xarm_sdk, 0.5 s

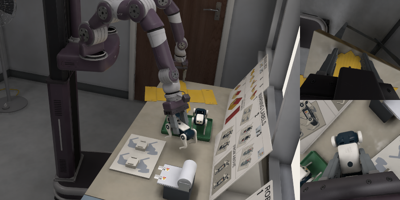R 469 -496 910, 29 -31 -90, -73 -69 0, 46. L 492 204 812, 0 0 -100, 100 3 0, 59. Base. Camera 346 -1619 1636, -1 88 -47, 100 4 5
right.set_servo_cartesian([468.7, -496.3, 909.7, 179.9, -25.2, -46.6])
right.set_gripper_position(412)
left.set_servo_cartesian([492.0, 204.1, 812.4, -179.8, 0.0, 91.8])
left.set_gripper_position(536)
base.move(0.0, 0.0, 0.0)

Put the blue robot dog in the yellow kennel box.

right.set_servo_cartesian([398.6, -456.9, 920.2, 179.7, -23.3, -9.9])
right.set_gripper_position(271)
left.set_servo_cartesian([490.8, 209.4, 811.7, -179.8, -0.1, 91.9])
left.set_gripper_position(452)
